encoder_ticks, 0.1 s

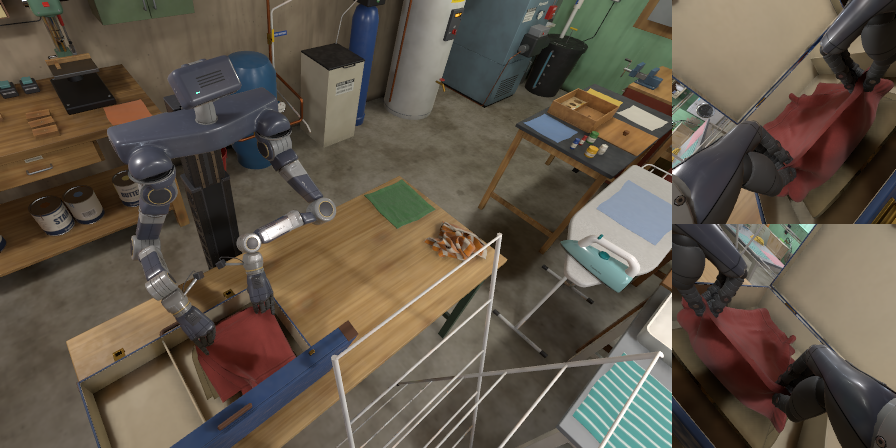R joints 102 21 -89 111 39 -67 -22, 447 -273 104, 13 4 -99, 95 29 14, 2, tips 15 33 124, 21 50 126, 2 50 126, -13 48 122, -28 87 110. L joints 7 53 -92 94 10 -77 75, 447 -98 105, 13 -4 -99, -95 29 -14, 0, tips 17 -35 124, 21 -51 126, 3 -49 126, -13 -47 122, -28 -87 110. Torso joints 617. Base. Camera 1044 -350 1235, -49 47 -73, 62 78 9
3209,2291,1030,3307,2492,1282,1794,2,15,33,124,21,50,126,2,50,126,-13,48,122,-28,87,110,2129,2648,1005,3118,2157,1176,2898,0,17,-35,124,21,-51,126,3,-49,126,-13,-47,122,-28,-87,110,617,0,0,2048

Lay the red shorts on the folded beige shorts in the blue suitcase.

3244,2429,898,3311,2537,1401,1897,0,21,72,104,18,27,114,5,38,119,-13,47,121,-27,88,109,2132,2635,991,3123,2141,1174,2909,0,20,-73,105,18,-28,115,5,-37,119,-13,-47,122,-28,-89,109,616,0,0,2048
